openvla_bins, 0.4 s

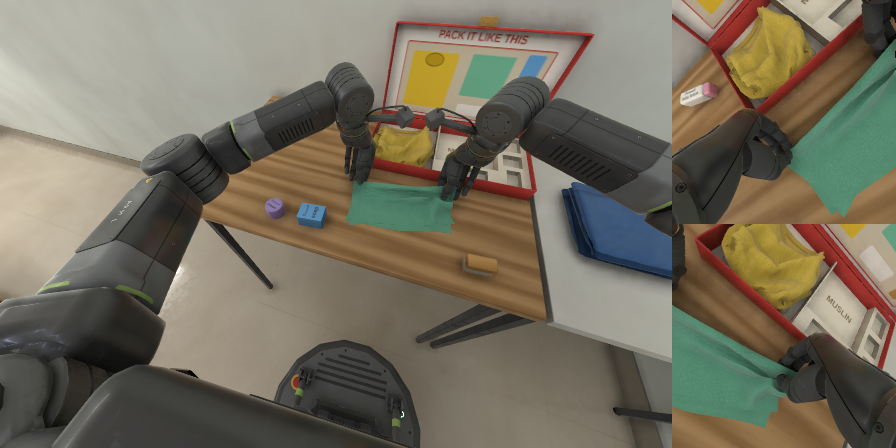R 258 -69 534, -9 82 57, 26 -53 81, 0, tips 15 47 121, 23 56 125, 3 56 125, -13 51 121, -28 53 109. L 63 -112 573, -8 82 56, -41 48 -77, 0, tips 16 -45 121, 21 -59 125, 4 -55 123, -13 -53 122, -28 -56 109. Base. Camera 454, -4 -55 -83

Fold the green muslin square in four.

132 123 142 117 125 130 0 128 128 128 128 128 128 128 128 128 128 128 128 128 128 128 132 123 142 117 126 130 0 128 128 128 128 128 128 128 128 128 128 128 128 128 128 128 128 128 128
